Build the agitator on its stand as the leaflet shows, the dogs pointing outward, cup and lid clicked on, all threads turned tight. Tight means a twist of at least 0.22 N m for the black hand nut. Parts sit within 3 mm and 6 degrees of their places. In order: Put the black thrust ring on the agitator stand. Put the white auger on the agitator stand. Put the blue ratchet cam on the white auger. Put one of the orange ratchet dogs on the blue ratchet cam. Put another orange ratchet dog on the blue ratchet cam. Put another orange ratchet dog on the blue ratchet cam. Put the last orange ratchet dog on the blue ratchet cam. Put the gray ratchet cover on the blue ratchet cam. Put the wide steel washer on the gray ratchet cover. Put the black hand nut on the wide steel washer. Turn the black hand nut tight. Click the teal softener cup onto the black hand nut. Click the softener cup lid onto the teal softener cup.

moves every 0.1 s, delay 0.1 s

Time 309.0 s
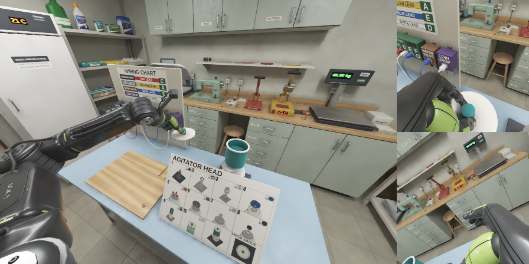C532 R628545284440539570577505563096t515488623i521606624m504606625r487607622l472604602e619548163 L490574371556581515525500403010t518472624i515439625m507455562r490457556l478459551e402560312

L563495497501514499500t500477492i504522491r500499499l500499500
L564503499501513499500t500480493i504520492e543503527
L563508501501512499500t500483495i503517494
L563511503501512499500t500479493i503520492
L561515504501512499500t501476492i503524490
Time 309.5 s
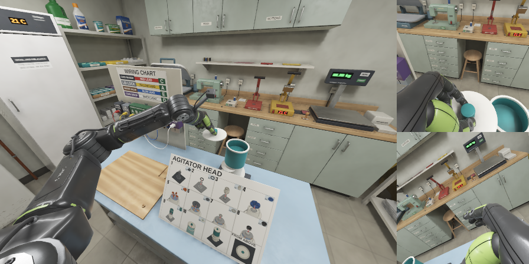C532 R628545284440539570577505563096t515488623i521606624m504606625r487607622l472604602e619548163 L521575370558581502503501400011t518473624i516439625m507455562r490456555l478458551e421562324

L556517505501511499500t501472490i505526488
L549518504501510499500t502469488i505529486e538508508
L532518503501506499500t503468487i503531484r500501500e525506504
L515516501501503499500
L503511501t504469488i506529486
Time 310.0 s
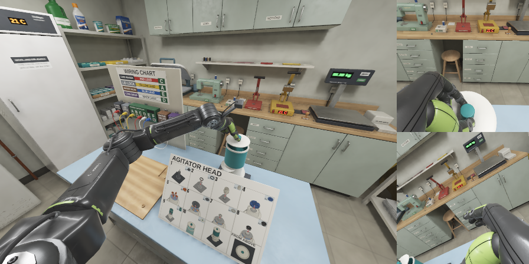C532 R628545283440539570577505563096t515488623i521606624m504606625r487607622l472604602e618548163 L547586372558581493485502401010t516472624i516439625m507455562r490457556l478458551e442567330

Lt502477493i503522491r499499500
Lt502486496i502514495m500499499r499499499
Lt501486496i502513495
hold
Lm500500501r500501500
